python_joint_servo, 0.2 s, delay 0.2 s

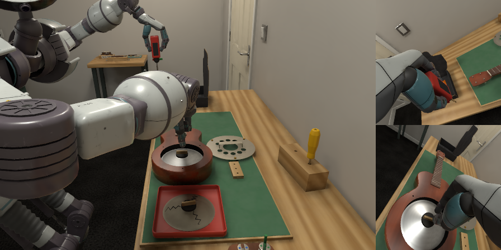R joints 119 49 -97 118 98 -48 -19, 603 -38 127, 1 0 -100, 12 99 0, 0, tips 21 45 153, 25 70 155, 9 56 79. L joints 132 108 -76 129 86 -81 29, 457 545 349, 0 -1 -100, -99 -15 0, 36, tips 21 -26 153, 29 -82 155, 6 -83 154. Torso joints 423. Base. Camera 641 -881 585, -2 90 -43, 100 1 -2
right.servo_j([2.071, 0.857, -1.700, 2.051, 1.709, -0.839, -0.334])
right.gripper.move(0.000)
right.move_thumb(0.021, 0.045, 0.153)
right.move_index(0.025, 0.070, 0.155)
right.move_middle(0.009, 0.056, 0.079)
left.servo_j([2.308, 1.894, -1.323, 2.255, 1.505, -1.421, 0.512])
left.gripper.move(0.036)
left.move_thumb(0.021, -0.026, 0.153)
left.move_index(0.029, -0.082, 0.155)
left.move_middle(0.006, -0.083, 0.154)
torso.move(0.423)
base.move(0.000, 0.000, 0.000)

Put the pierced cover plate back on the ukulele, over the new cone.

right.servo_j([2.132, 0.800, -1.742, 2.035, 1.507, -0.789, 0.073])
right.gripper.move(0.019)
right.move_thumb(0.021, 0.029, 0.153)
right.move_index(0.022, 0.086, 0.155)
right.move_middle(0.009, 0.055, 0.089)
left.servo_j([2.311, 1.891, -1.317, 2.253, 1.509, -1.427, 0.512])
left.gripper.move(0.021)
left.move_thumb(0.023, -0.053, 0.146)
left.move_index(0.030, -0.065, 0.150)
left.move_middle(0.007, -0.073, 0.150)
torso.move(0.422)
